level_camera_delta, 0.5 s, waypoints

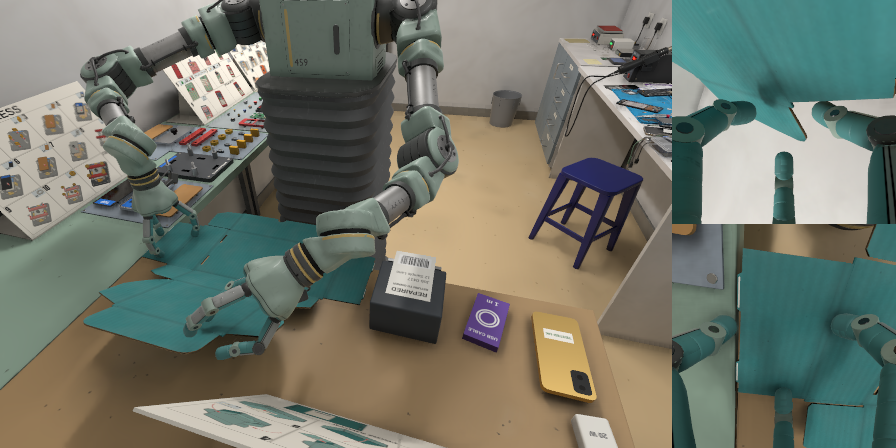R -422 538 669, 4 100 -3, 78 -5 -62, 87, tips 0 -52 147, 46 25 147, -44 25 147. L -199 426 316, -84 44 -32, 55 70 -47, 54, tips 0 35 147, 30 -18 147, -30 -17 147. Base. Camera 555, -3 61 79, 100 4 0

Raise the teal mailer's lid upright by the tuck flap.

R500515503503499501504t500500500i498505501m499507501 L484447554483544473499t500500500i500500500m500500500 B500500500
